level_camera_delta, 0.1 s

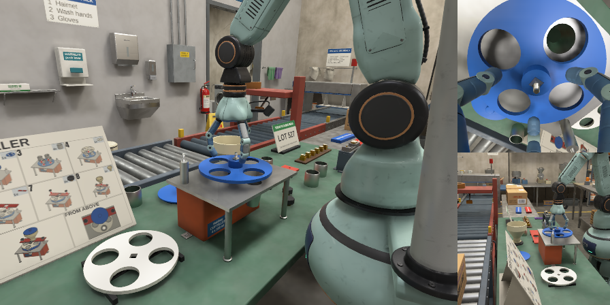R 17 210 678, 1 100 1, -57 1 -82, 85, tips 0 -51 146, 44 26 146, -44 25 147. Base. Camera 426, 1 30 95, 100 -2 0

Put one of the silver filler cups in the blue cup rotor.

R467485514499501500501t500500500i500500500m500500500 B500500500
